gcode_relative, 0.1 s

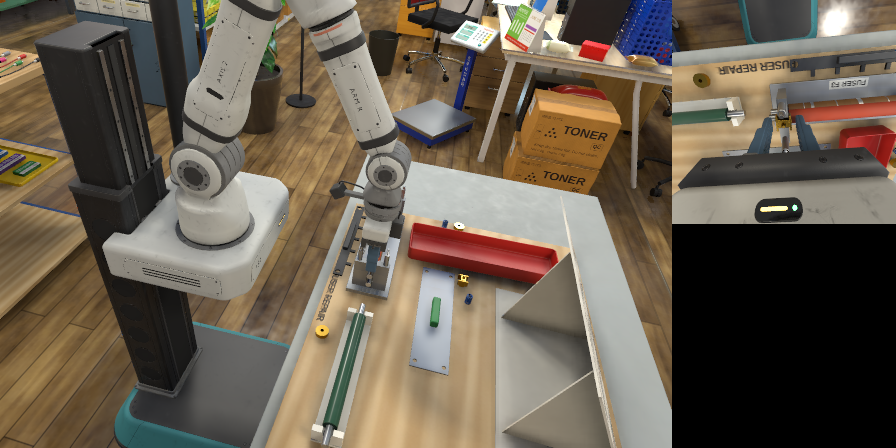R 407 -10 101, 1 0 -100, 2 100 0, 33. Base. Camera 439 -695 733, -13 77 -63, 97 23 7

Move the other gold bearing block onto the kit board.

G91 G1 X0.3 Y-0.3 Z-1.1
